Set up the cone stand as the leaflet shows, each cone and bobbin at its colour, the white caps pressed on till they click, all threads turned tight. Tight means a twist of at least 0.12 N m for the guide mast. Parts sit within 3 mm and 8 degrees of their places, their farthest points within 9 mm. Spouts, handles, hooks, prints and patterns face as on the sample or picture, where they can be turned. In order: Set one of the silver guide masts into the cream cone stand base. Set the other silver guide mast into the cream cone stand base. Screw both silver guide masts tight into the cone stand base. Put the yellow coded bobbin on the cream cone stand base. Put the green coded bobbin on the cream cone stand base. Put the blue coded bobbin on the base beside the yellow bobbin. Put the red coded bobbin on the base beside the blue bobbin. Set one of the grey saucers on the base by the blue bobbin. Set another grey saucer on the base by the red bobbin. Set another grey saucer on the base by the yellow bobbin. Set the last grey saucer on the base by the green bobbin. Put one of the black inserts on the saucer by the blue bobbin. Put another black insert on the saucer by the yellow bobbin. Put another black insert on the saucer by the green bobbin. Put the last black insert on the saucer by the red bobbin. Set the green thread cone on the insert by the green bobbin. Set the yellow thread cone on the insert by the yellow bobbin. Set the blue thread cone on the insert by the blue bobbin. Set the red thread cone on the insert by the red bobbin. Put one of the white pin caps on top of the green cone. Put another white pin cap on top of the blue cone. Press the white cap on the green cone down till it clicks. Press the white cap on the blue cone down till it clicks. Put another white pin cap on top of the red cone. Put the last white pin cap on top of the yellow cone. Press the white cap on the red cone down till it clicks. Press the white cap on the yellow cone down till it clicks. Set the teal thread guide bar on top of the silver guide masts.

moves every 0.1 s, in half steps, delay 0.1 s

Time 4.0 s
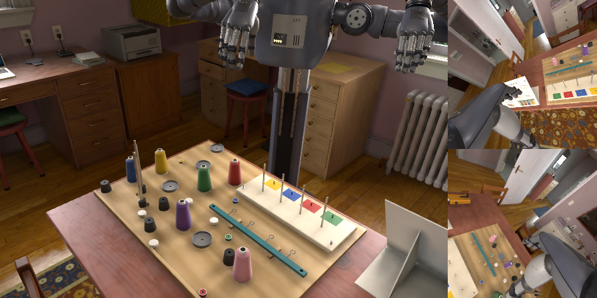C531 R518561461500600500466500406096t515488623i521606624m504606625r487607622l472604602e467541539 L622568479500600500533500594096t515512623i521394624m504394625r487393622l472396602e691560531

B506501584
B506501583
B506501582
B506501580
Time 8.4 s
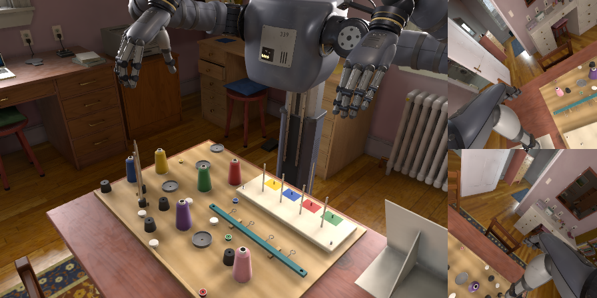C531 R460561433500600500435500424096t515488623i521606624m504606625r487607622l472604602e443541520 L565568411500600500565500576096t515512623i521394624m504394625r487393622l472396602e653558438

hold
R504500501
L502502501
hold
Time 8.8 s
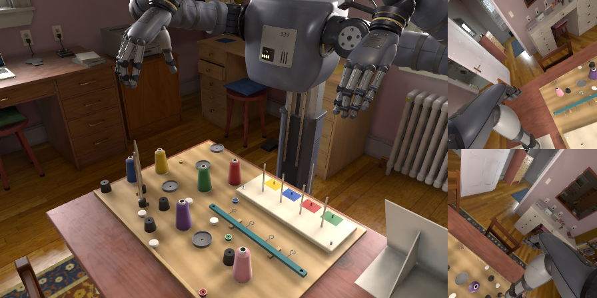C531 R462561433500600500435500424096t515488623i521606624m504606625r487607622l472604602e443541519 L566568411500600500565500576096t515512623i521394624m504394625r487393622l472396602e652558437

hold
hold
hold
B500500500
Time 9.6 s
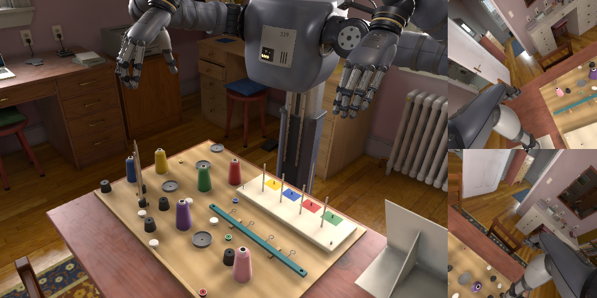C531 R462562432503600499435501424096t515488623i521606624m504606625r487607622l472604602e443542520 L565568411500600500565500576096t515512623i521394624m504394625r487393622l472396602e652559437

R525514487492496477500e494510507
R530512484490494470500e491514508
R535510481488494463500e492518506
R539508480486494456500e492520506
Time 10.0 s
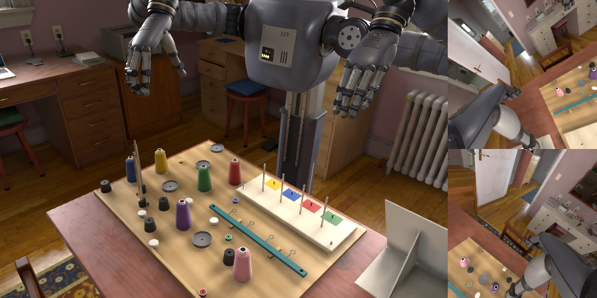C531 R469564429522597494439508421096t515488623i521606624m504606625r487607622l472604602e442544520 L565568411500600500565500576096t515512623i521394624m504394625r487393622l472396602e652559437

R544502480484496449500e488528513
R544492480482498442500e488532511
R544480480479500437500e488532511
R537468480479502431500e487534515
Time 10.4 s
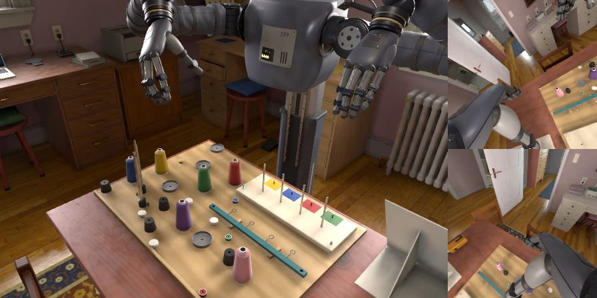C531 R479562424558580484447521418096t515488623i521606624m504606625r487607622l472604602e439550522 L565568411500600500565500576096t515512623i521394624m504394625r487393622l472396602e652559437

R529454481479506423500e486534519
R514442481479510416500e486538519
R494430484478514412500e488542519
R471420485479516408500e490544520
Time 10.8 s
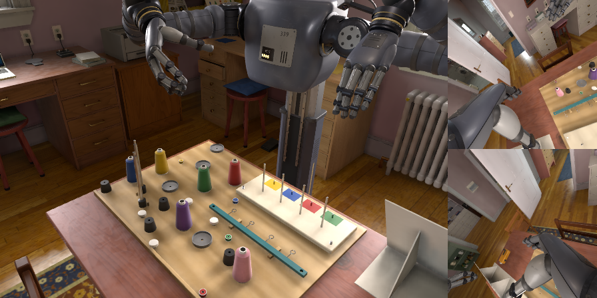C531 R486549419590532471460536416096t515488623i521606624m504606625r487607622l472604602e437558526 L565568411500600500565500576096t515512623i521394624m504394625r487393622l472396602e652559437

R447414488480518400500e492546519
R431416492482520392500e496554520
R425426492487516390500e503554511
R431442492492508387500e509548497
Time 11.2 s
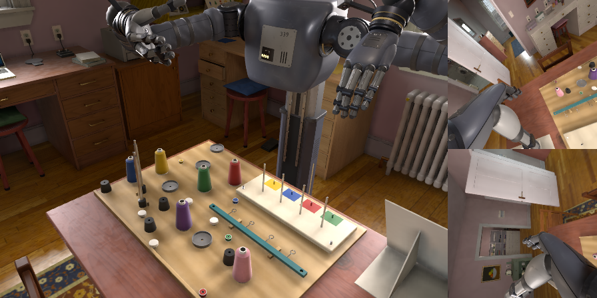C531 R474528416582460459481548415096t515488623i521606624m504606625r487607622l472604602e435569530 L565568411500600500565500576096t515512623i521394624m504394625r487393622l472396602e652559437

R444460485498502387500e519550487
R456480480503496386500e526550476
R464502475507490385500
R465530469513486387500
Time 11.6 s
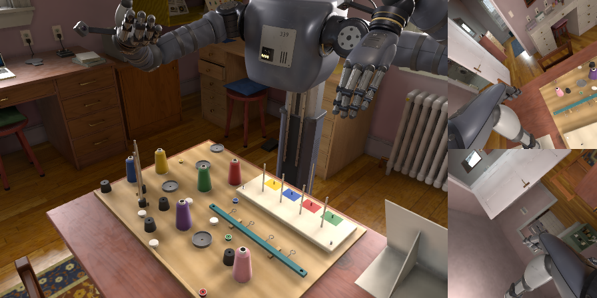C531 R459518412524413457523548415096t515488623i521606624m504606625r487607622l472604602e438580528 L565568411500600500565500576096t515512623i521394624m504394625r487393622l472396602e652559437

R467554465519484387500
R468580461526484387500e538546478
R470602462531486390500e537544482
R466624467538488394500e529538492
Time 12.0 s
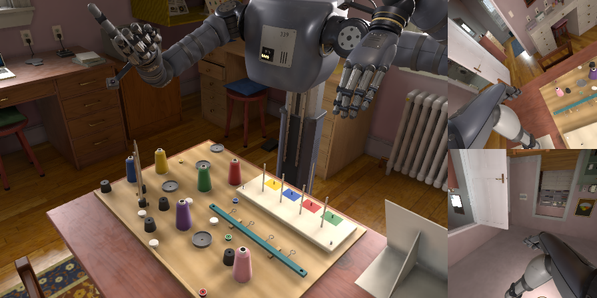C531 R450532404459430442564523426096t515488623i521606624m504606625r487607622l472604602e447591522 L565568411500600500565500576096t515512623i521394624m504394625r487393622l472396602e652559437

R454638480545494399500e513526504
R435650499550500404500e495514517
R417656525554506410500e478502531
R408652550556512417500e467492540
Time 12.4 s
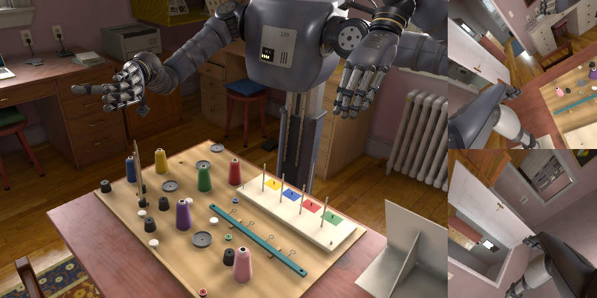C531 R437565401431496428572496431096t515488623i521606624m504606625r487607622l472604602e450598523 L565568411500600500565500576096t515512623i521394624m504394625r487393622l472396602e652559437

R414642572557516421500e462484545
R429628590555516422500e461482547
R449608600551516426500e465482548
R467588605548516429500e467480547
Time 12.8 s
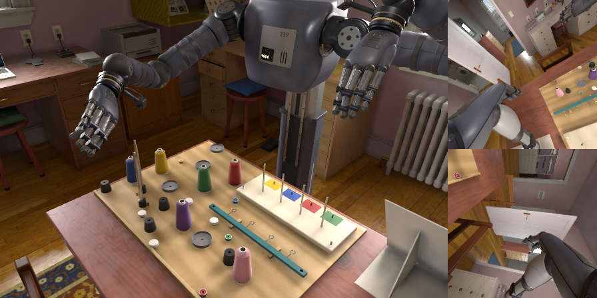C531 R420597418441562447559488420096t515488623i521606624m504606625r487607622l472604602e443596533 L565568411500600500565500576096t515512623i521394624m504394625r487393622l472396602e652559437

R481568607545514434500e470478545
R491550606542512437500e475480543
R498534604539510441500e478480539
R504520599533508445500e478480537
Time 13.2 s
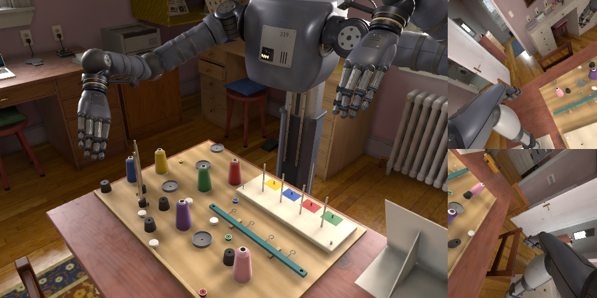C531 R418611442476595478545490411096t515488623i521606624m504606625r487607622l472604602e437593543 L565568411500600500565500576096t515512623i521394624m504394625r487393622l472396602e652559437

R508506592529506450500e483482537
R510498584528504456500e485482531
R510492578524502461500e488484528
R508488569520500466500e490486526
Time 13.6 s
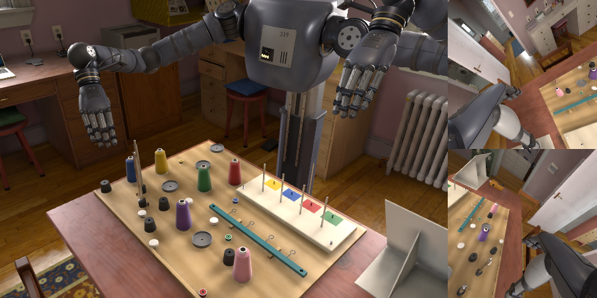C531 R421612462510599500539496408096t515488623i521606624m504606625r487607622l472604602e433590552 L565568411500600500565500576096t515512623i521394624m504394625r487393622l472396602e652559437

R507486561517500470500e491486522
R508486550516500475500e493488517
R506486542512498481500e493488515
R505488533509498484500
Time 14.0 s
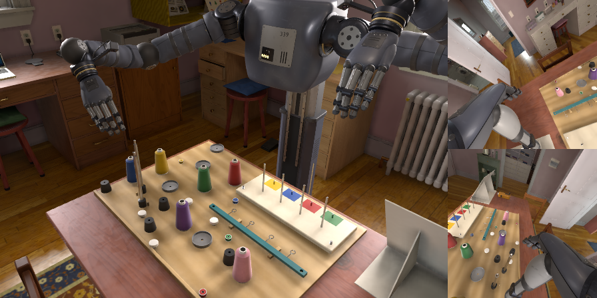C531 R423608475530595512538499407096t515488623i521606624m504606625r487607622l472604602e431587557 L565568411500600500565500576096t515512623i521394624m504394625r487393622l472396602e652559437

R503492526506500487500
R502496515504500493500
R500500506
hold
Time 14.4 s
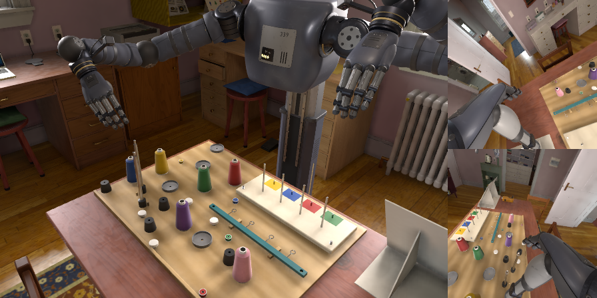C531 R424606480537591516538500408096t515488623i521606624m504606625r487607622l472604602e430587559 L565568411500600500565500576096t515512623i521394624m504394625r487393622l472396602e652559437

hold
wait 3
R500504500
hold
hold
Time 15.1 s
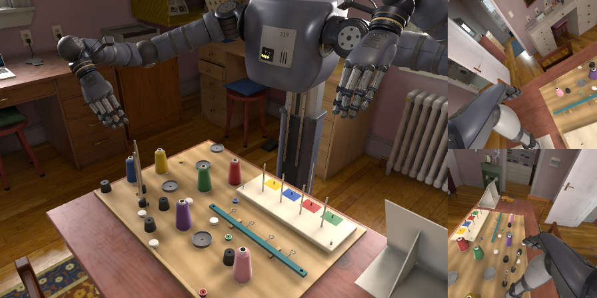C531 R424607480537591516538500408096t515488623i521606624m504606625r487607622l472604602e430586559 L565568411500600500565500576096t515512623i521394624m504394625r487393622l472396602e652559437

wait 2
Ri499500500m500490500r500497501
Ri497500500m500466493r500476499l501488505
Ri495500500m501445471r501442481l505457504
Ri495500500m502452457r502441455l507438480
Rm502474462r503464451l505451456
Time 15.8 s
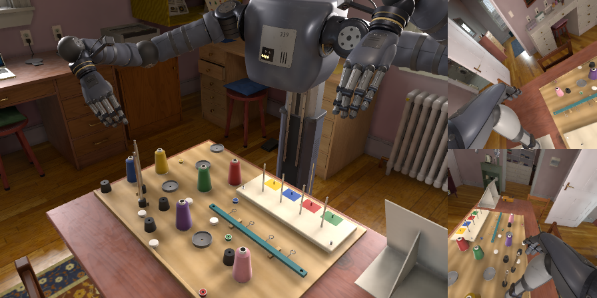C531 R424607480537591516538500408084t515488623i518605624m504569616r487576619l474586608e430586559 L565568411500600500565500576096t515512623i521394624m504394625r487393622l472396602e652559437

Rm501493481l503479459
Rm500498493
Rm500500495l500501492
Rt500501500i500496501r500500495l500501495
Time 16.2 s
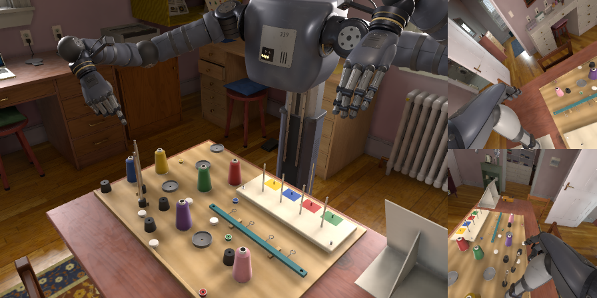C531 R424607480537591516538500408072t515488623i515605624m506544579r490540571l479538564e430586559 L565568411500600500565500576096t515512623i521394624m504394625r487393622l472396602e652559437

R500510500t500510502i500484502l500501497
R500524500t500513501i500483501
R500550500t500514500i500487500
R500578500t500511500i500489500
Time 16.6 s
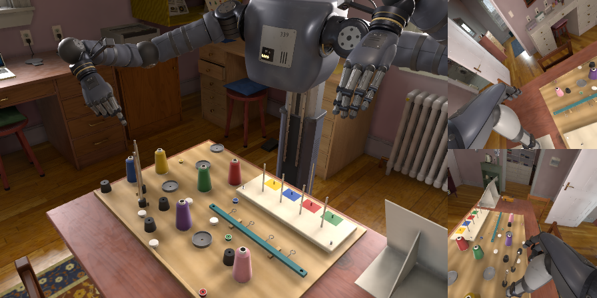C531 R424609480537592516538500408056t515496625i515591626m506544575r490540566l479539560e430587559 L565568411500600500565500576096t515512623i521394624m504394625r487393622l472396602e652559437

R500596500t500513500i500487500
R500604500t500514500i500488500
R500608500t500511500i500495500
R500608500t499500500i500498500
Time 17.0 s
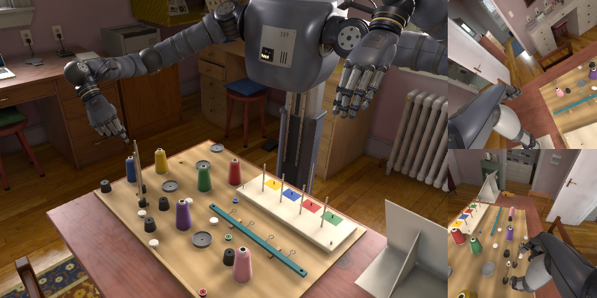C531 R424627480537591516539500408032t515513624i515576625m506544575r490540566l479539560e433594560 L565568411500600500565500576096t515512623i521394624m504394625r487393622l472396602e652559437

R502608501t500510498i501486497m500500498r500501499l500500499
R499608502500500500500t500502500i500498500m500500499r500501500l501500500
R500602500t500503500m500500501e516522480
R500596500m500500501r500500501e515518477
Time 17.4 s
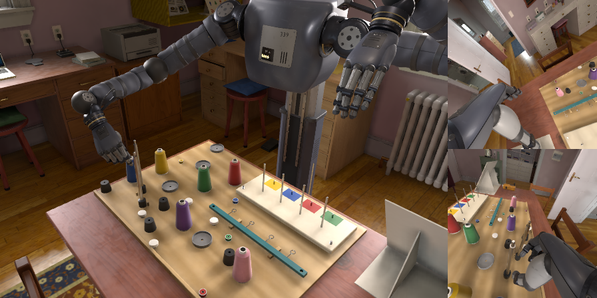C531 R424650480538591516539500408019t515521624i516567624m506544573r490541565l479539559e438602557 L565568411500600500565500576096t515512623i521394624m504394625r487393622l472396602e652559437

R500574500
R500550500t500501500
R500526500
hold
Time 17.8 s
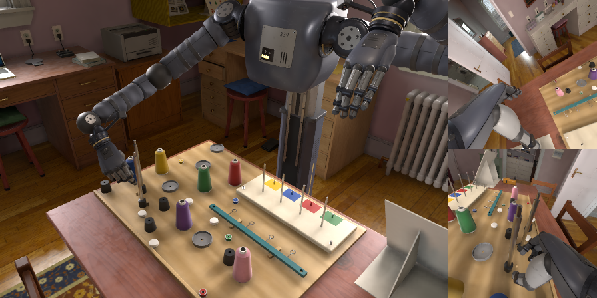C531 R424666480538591516539500408023t515520624i515573625m506544574r490540566l479539560e441605552 L565568411500600500565500576096t515512623i521394624m504394625r487393622l472396602e652559437

hold
R498502499
hold
hold
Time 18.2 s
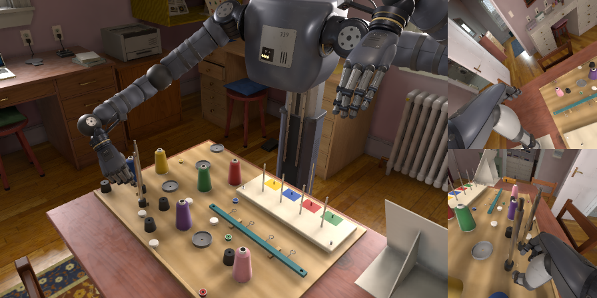C531 R424667480538591516538500408022t515521624i515573625m506544574r490540566l479539560e441606552 L565568411500600500565500576096t515512623i521394624m504394625r487393622l472396602e652559437

hold
R505510504
R512520508
R518530510
R519534508
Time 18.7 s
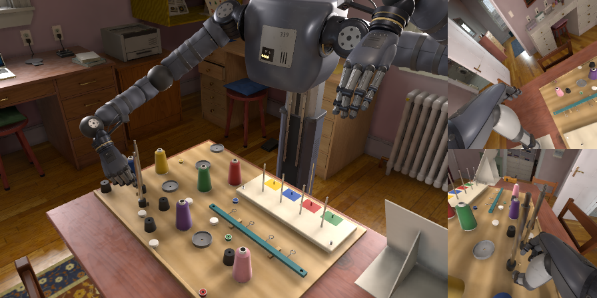C531 R426670481538591516539500408022t515521624i515573625m506544574r490540566l479539560e442607553 L565568411500600500565500576096t515512623i521394624m504394625r487393622l472396602e652559437

R519530508
R515522507t500504500i500496500
R509516505500502500500i500495500
R504510501t500504500i500495500
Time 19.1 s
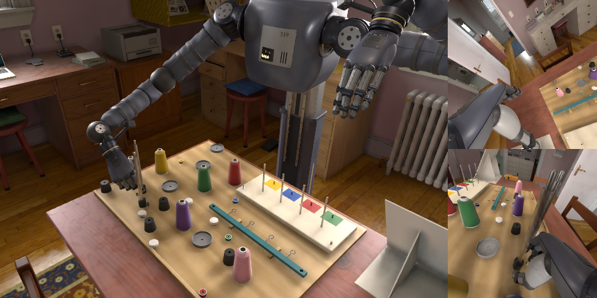C531 R429675482538591516539500408019t515523624i515571625m506543574r490540566l479539560e444610555 L565568411500600500565500576096t515512623i521394624m504394625r487393622l472396602e652559437

R502506501t500504500i500495500
Ri500495500
Rt500504500i500495500
Rt500504500i500495500
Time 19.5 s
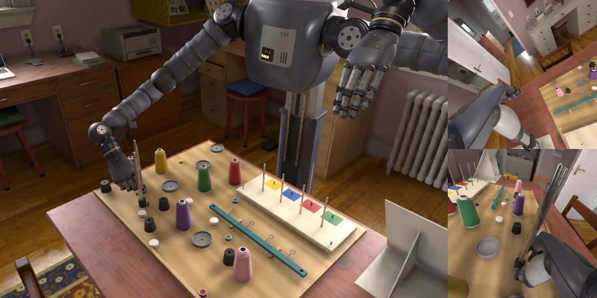C531 R430676482538591516538500407013t515527624i515565626m506543574r490540566l479539560e444610556 L565568411500600500565500576096t515512623i521394624m504394625r487393622l472396602e652559437

Rt500503499i500496499
Rt501510497i502489496m500500498r500500498l500500498
Rt502518494i503482493m500500497r500500497l500500497
Rt502519494i503482493m500500497
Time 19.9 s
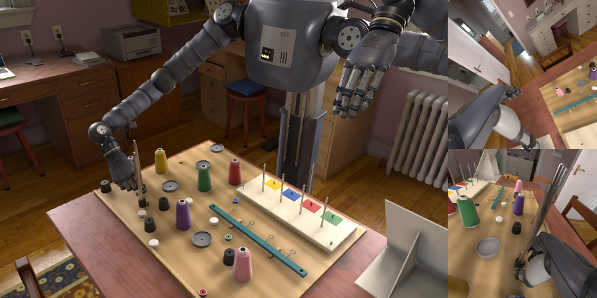C531 R430676482538591516538500407010t515528624i516563625m506544573r490540565l479539559e444610556 L565568411500600500565500576096t515512623i521394624m504394625r487393622l472396602e652559437

Rt502519494m500500497r500500497l501500497
Ri503482494m500500497r500500497 Li499500500m500507500r500502500
Rm500500497l500500498 Li497500500m500533494r500520501l501508504
Rm500500497r500500497l500500498 Li495500500m501555473r501551487l503537506
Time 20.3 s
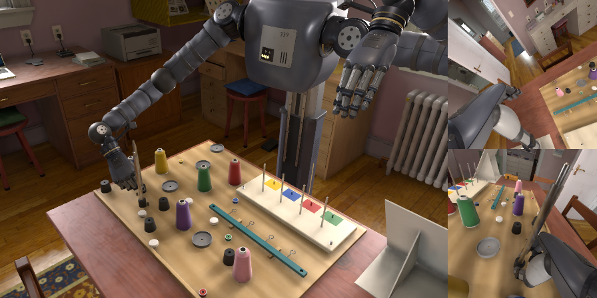C531 R430676482538591516538500407009t515529624i516563625m506544569r491540561l480539555e444610556 L565568411500600500565500576096t515512623i520394624m504399625r487395622l472396602e652559437

Li495500500m502550457r502562457l507561486
Ri502481493m500500497r499500497l500501498 Lm502527461r502541448l506552460
Lr502514463l504526456
Rm500500497r500501498l500501498 Lm500502493r501501487
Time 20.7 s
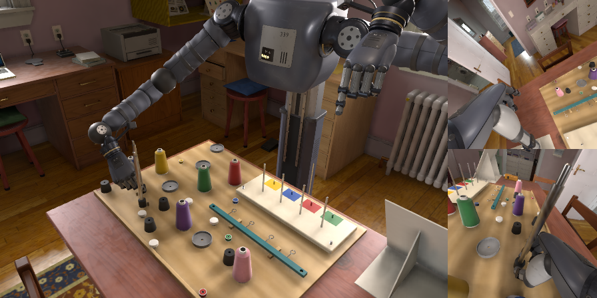C531 R430676482538591516538500407009t515529624i516563625m506544566r490540558l479540553e444610556 L565568411500600500565500576072t515512623i515395624m506456581r490460575l479461578e652559437

Lm500500495
Lr500500498l501500498
Rm500501499r499501499l500501499 Ll501500498
Lr500500498
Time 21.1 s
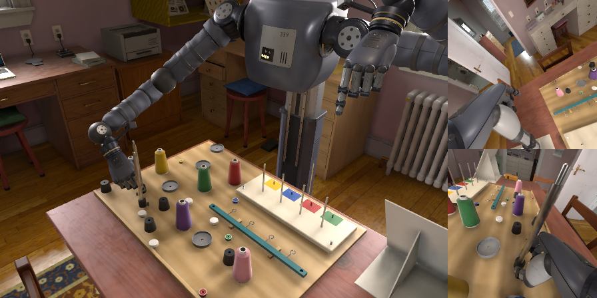C531 R430676482538591516538500407009t515529624i516563625m506544563r490541557l479540551e444610556 L565568411500600500565500576072t515512623i515395624m506456575r490460569l479462563e652559437

Re498498501 Lr500500498e495506494
Rr500502499 Ll500500499e491514489
Lr500499499e486524485
Ll500499499e482530484
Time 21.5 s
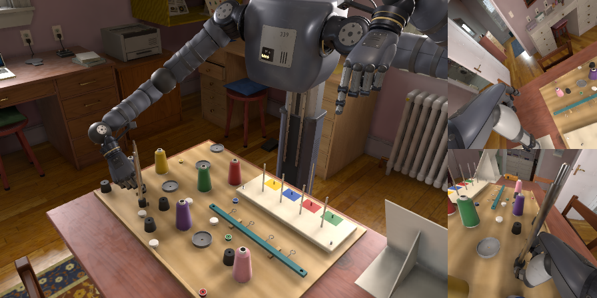C531 R430676482538591516538500407010t515529624i516563625m506545563r490543556l478541551e444610556 L565568411500600500565500576072t515512623i515395624m506456575r490460567l479462561e651561436

Le473538479
Le465544477
Lt500498500i500504501e457548475
R500492500 L502498501t500490502i500516502
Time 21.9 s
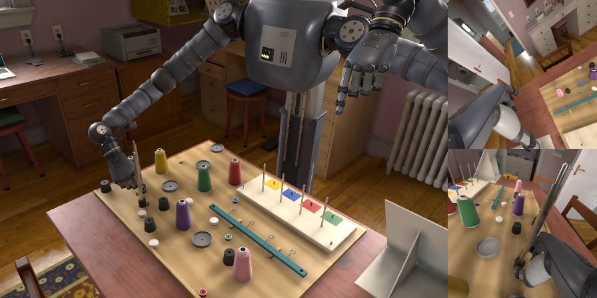C531 R430676482538591516538500407010t515529624i516563625m506545563r490543556l478541551e444610556 L565568411500600500565500576072t515512623i515395624m506456575r490460566l479461560e645570431

R500476500 L500492500t500487501i500517501
R499448502498502499500 L489494503t500486500i500513500e507468498
R499420502498506499500 L472506508t500489500i500511500e502470494
R506406502500514500500 L450526512501502502500t500488500i500513500e482490484
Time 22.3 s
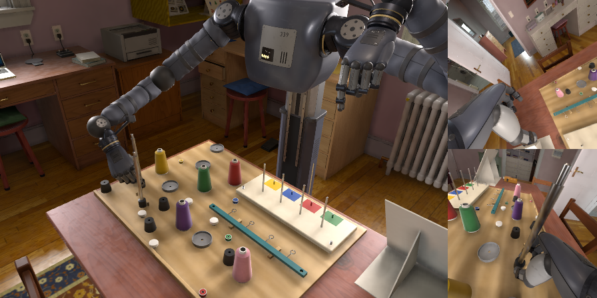C531 R430668482538591515537500407010t515529624i516563625m506545563r490543556l478541551e443609559 L563566411500600500565500576047t515497624i515413625m506456575r490460566l479461560e642571429

R515408500501520498500 L429548514503506503500t500486500i500512500e454522472
R540426499501522498500 L418562515505508506500t500488500i500505500
R568440497500524500500 L414568514505508506500t500501500i500502500l500500499
R592458498500526500500 L416570515507508506500t500497500i501508499m500500499r500500499
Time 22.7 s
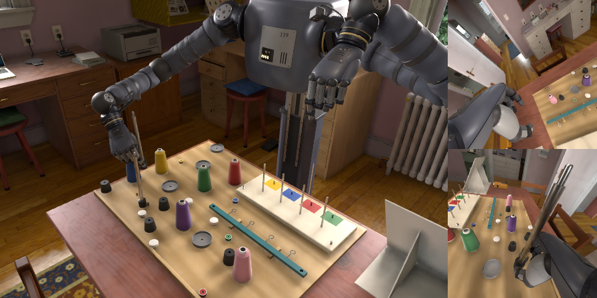C531 R436650482539591509523500403010t515529624i516563625m506545563r490543556l478541551e439606571 L548577414497600503569500573027t515483624i515425625m506456574r490460566l479461560e634573424

R605470498501526498500t503518494 L418570517506510508500i500502500m500500499r499500500
R611482498501526498500 L417570519506510508500m500500501
R614492496499528498500 L417570519505508506500t500496500i500502500m500500501
R614500496499528498500 L416570521505508506500t500499500i500499500
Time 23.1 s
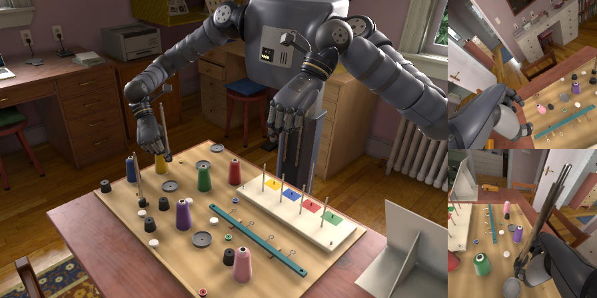C531 R458643482540592502503500400010t516529624i516563625m506545563r490543556l478541551e441606583 L530591418493599508574500568024t515481624i515428625m506457574r490460566l479461559e621585421

R613504498501526498500 L417570525507510506500t500499500r501500500
R613510498501526498500 L420568530506510508500
R614516496500528500500 L422568531506508508500
R611524498500528500500 L423568535507508506500
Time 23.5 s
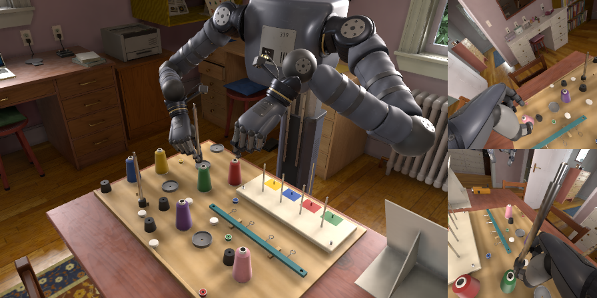C531 R482645481540591493484500401010t516529624i516563625m506545563r490543556l478541551e447612586 L512606424490599513578500562023t515480624i516427625m506456575r490460566l479461559e608596422

R607528497500528500500 L421566539507510506500
R605536498500528500500 L421564541507510506500
R601544497500528500500 L423564542507510506500
R582554497499522502500 L423564542507510506500
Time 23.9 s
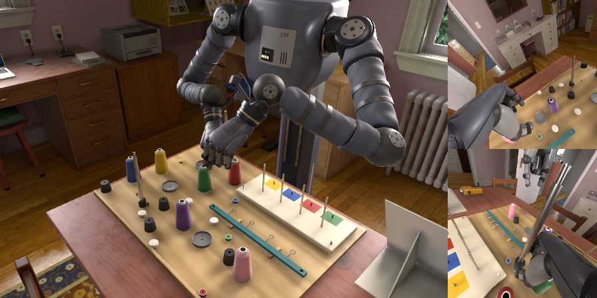C531 R506651481539591485464500407010t516529624i516563625m506545563r490543556l478541551e464628584 L494619432487597519582500557023t515480624i516427625m506456575r491460566l479461559e596605426

R555564498499516502500 L423566542507508506500
R527560500499510502500 L421566541507508506500
R508548500 L419566540507508504500
R500530500 L420566539507510504500
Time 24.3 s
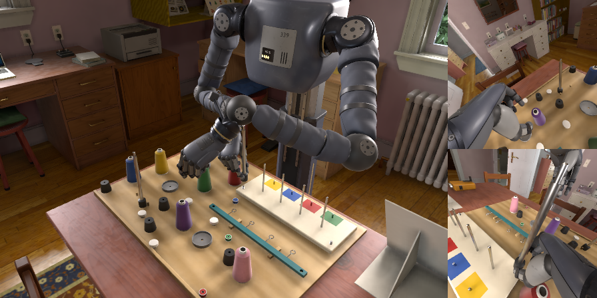C531 R516663480536591481454500411010t516529623i516563625m506545563r490543556l478541551e481635585 L477633441485596525586500551023t515480624i516427625m506456575r491460566l479461559e584613433

L420564537509510505500
L419564534509508505500
L419564534507508506500
L417564534507508506500
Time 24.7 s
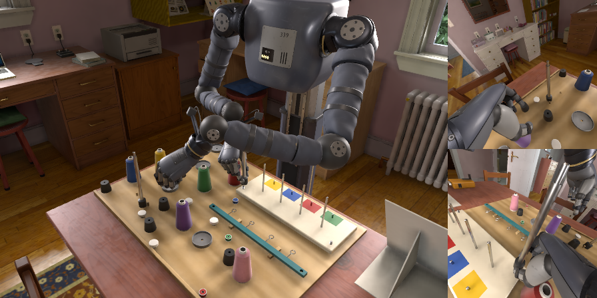C531 R516665480536591481454500411010t516529623i516563625m506545563r490543556l478541551e482635586 L460647450485594532590499544023t515480624i516427625m506456575r491460566l479461559e570617440

L416564531507508504500
L421564528505506504500
L427562526503504503500e428478537
L447554517e446472521
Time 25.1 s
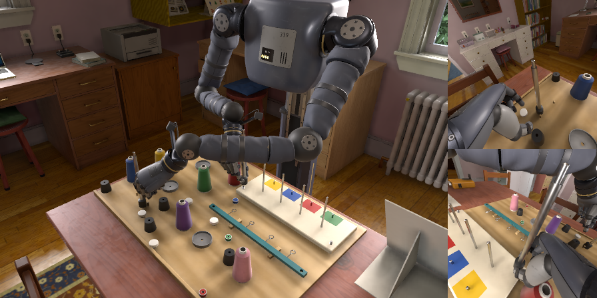C531 R516665480536591481454500411010t516529623i516563625m506545563r490543556l478541551e482635586 L442660457485592537592500539023t515480624i516427625m506456575r491460566l479461559e555617449

L471540506501500502500e467476505
L490524499e489488497
L499508498
L501504498500498500500
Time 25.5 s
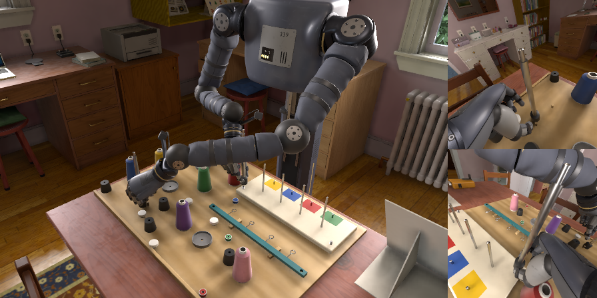C531 R516665480536591481454500411010t516529623i516563625m506545563r490543556l478541551e482635586 L437667459484591538593500538023t515480624i516427625m506456575r491460566l479461559e546612452

hold
hold
R499504502 L499508504
R499508502498500501500 L497516510e493496502
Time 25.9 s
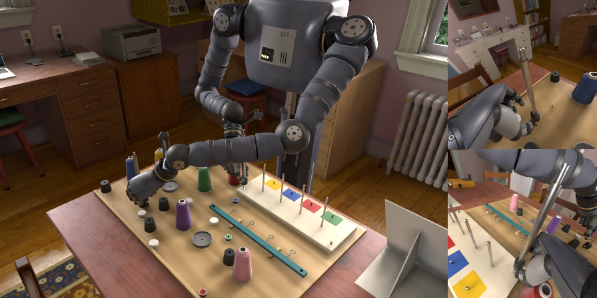C531 R516665480536591481454500411010t516529623i516563625m506545563r490543556l478541551e482635586 L437667459484591537592500539023t515480624i516427625m506456575r491460566l479461559e546613452

R501512502497500503500 L493526515e489492503
R501514504496500505500 L490530518e484490506
R499514504 L492530519e485492508
R499514502 L493524517t500498500i500501500e487492509
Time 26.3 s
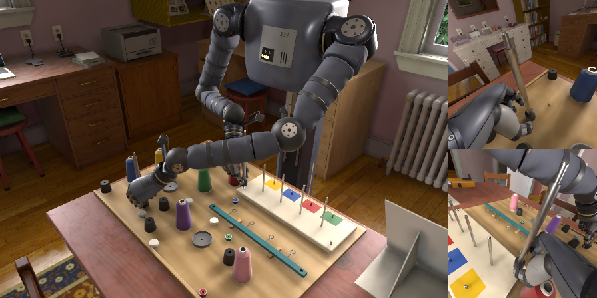C531 R516667481534592479454496411010t516529623i516563625m506545563r490543556l478541551e482635588 L435673462484591537592500539023t515480624i516427625m506456575r491460566l479461559e544611454

R500512500 L497518510t500495500i500504500e491494503
R502510501t502516496i502483494 L498512506e494494500
R502510501t501507499i501492498 Lt499495500i499504500e495494494
R500508500t500499500i500501500 L498502501t499496500i499504500
